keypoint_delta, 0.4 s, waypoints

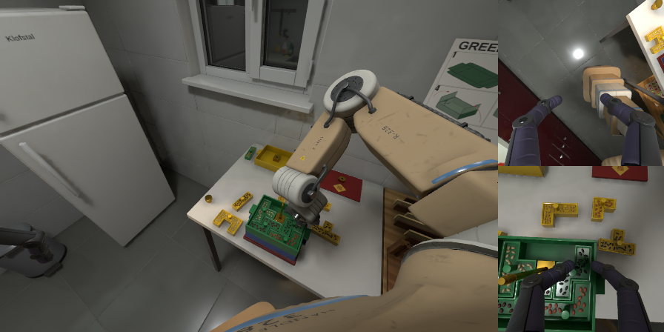R 183 551 324, 20 90 38, 88 -1 -47, 25, tips 0 -18 145, 0 23 147. L -379 312 94, 0 100 0, 90 0 44, 59, tips 0 38 146, 0 -38 146. Base. Head -26 43. Camera 1477, 0 68 73, 100 0 0

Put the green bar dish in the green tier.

R556499543508502492497502492t500499501i500496500 L502500501495499498503499502t500500500i500500500 B500500500
